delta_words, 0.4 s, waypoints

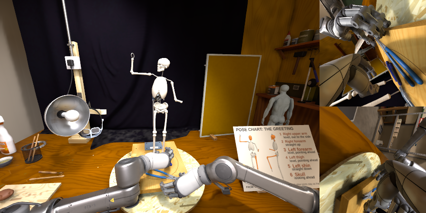R 62 466 455, -39 54 75, -80 21 -57, 77, tips 11 3 134, 25 99 135, 1 95 135, -13 99 131. L 11 392 558, 8 20 98, -100 -4 9, 24, tips 15 -31 134, 25 -71 136, 6 -71 136, -11 -72 131. Base. Head 0 15. Camera 542, 0 26 97, 100 0 0

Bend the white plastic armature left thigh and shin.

R right 3 down 18 near 1 tipright 3 open 9t500501500i500500500m519519500r501501500 L right 4 down 7 away 43 ccw 5 open 1t500500501i500500500m500500500 B500500500
